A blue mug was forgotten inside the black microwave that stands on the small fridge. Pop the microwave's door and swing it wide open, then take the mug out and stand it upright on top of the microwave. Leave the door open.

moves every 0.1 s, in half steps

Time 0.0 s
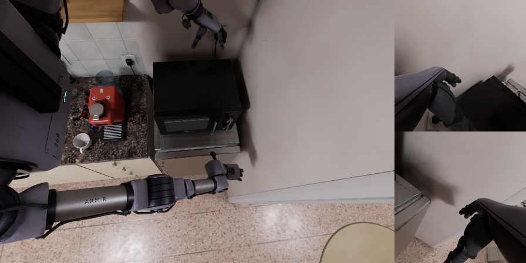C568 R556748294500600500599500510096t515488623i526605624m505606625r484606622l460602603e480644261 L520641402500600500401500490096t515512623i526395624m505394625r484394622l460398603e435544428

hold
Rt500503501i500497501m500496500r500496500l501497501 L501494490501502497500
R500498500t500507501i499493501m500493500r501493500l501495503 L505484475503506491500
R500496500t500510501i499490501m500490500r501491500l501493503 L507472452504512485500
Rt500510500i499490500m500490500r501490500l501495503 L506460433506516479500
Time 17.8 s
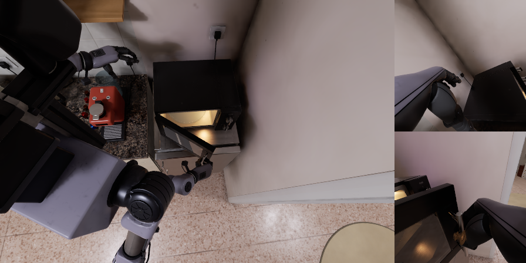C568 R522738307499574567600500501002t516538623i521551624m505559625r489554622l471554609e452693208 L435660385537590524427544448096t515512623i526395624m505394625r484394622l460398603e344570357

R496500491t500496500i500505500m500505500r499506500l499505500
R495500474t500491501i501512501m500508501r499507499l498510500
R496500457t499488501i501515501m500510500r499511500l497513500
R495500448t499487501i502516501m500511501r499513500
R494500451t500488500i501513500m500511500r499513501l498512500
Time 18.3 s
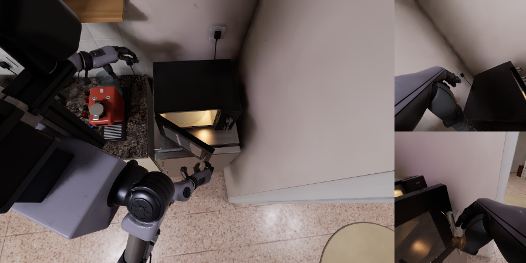C568 R521738299499574567600500501029t515526624i522568625m505571625r487567621l468567610e456686198 L435660385537590524427544448096t515512623i526395624m505394625r484394622l460398603e344570357

R494500458t500492500i501507500m500506500r499509500
R496500472m500502500
Rm500499500
Rm500498500
hold
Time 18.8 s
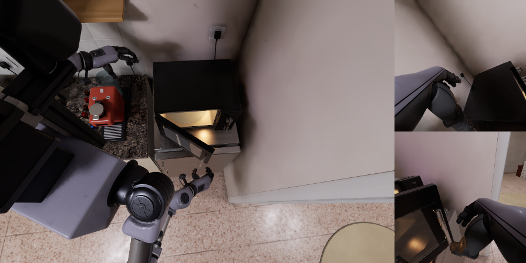C568 R520738293499574567600500501043t515518624i523575625m505577625r487576621l466576610e461680191 L435660385537590524427544448096t515512623i526395624m505394625r484394622l460398603e344570357

hold
R520506501498498501500t500496500i500504500m500503500r500503500l499504500
R544512505495494503500t500493500i501507500m500507500r499507500l499507500
R573516509493490504500t500490500i501510500m500510500r499510500l498508500
R587522512493490507500t500489500i501511500m500511500r499511500l498509500
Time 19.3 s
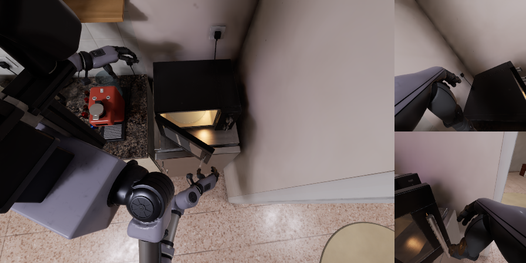C568 R528741294495576565600502506056t515511624i524582625m505582625r486583622l464583610e479680189 L435660385537590524427544448096t515512623i526395624m505394625r484394622l460398603e344570357

R594522519492486506500t500489500i501511500m500511500r499510500l498507499
R589516530492482506500t500489500i501510500m500510500r499510500l499507498
R568504544493476504500t500489500i501510500m500510500r499510500l498509497
R546492558495472503500t500490499i501509500m500510500r499511500l498510496
R529484569497470502500t501491499m500510500r499509500l498509496
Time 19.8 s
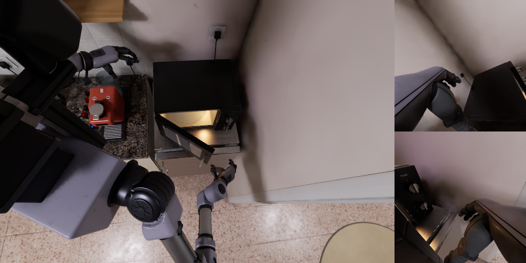C568 R547744302480579559597508522088t515495624i525599625m505598626r485598622l462596607e515676196 L435660385537590524427544448096t515512623i526395624m505394625r484394622l460398603e344570357

R522480577497466502500i501505499r499506500
R520478578497466502500
R519478576497464502500t500499500
R513480570497468502500
R503484558498474501500
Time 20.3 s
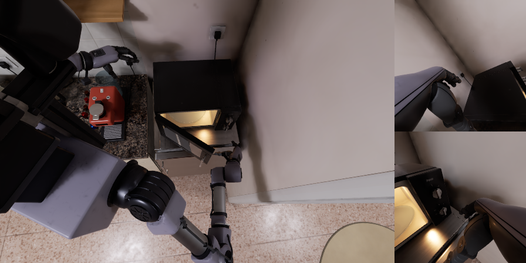C568 R553738324459579546584512554096t515487623i526605624m505606626r484606622l461601604e527682211 L435660385537590524427544448096t515512623i526395624m505394625r484394622l460398603e344570357

R477488544498480501500
R454494528498488501500
R437498510501492502500
R432502495501494502500
R437508470501490502500
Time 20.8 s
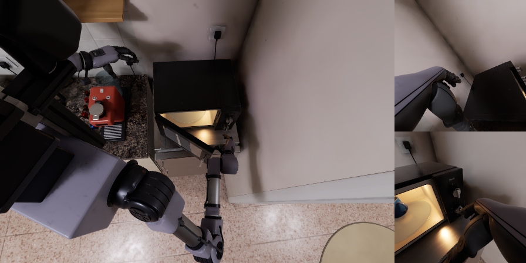C568 R542736330453579541576513563096t515488623i526605624m505606626r484606622l461601604e519691216 L435660385537590524427544448096t515512623i526395624m505394625r484394622l460398603e344570357

R439514452501484502500
R445516438502480503500
R444516437503478505500
R442514438504478502500
R437514441504478502500
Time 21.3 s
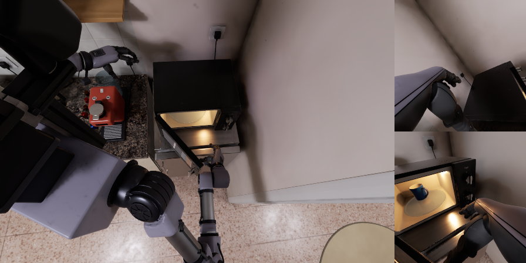C568 R524740314445577533564512576096t515488623i526605624m505606626r484606622l461601604e519679201 L435660385537590524427544448096t515512623i526395624m505394625r484394622l460398603e344570357

R431514450502478503500
R429514454501478504500
R426514458502480506500
R427512462502480503500
R427512467502482503500
